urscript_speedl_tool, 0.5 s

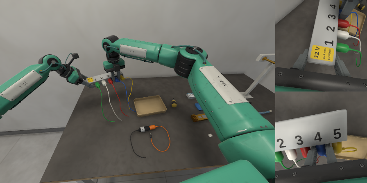R -131 382 561, -1 100 -1, 86 1 51, 22. L -280 385 527, 55 77 33, 52 0 -86, 60. Camera 585, 0 65 76, 100 0 0

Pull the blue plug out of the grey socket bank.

speedl(in_tool([-0.012, -0.001, -0.001, -0.52, 0.01, 0.01]), a=5) # right
rq_move(255) # right
speedl(in_tool([-0.002, 0.001, -0.001, 0.06, 0.01, -0.08]), a=5) # left
rq_move(139) # left
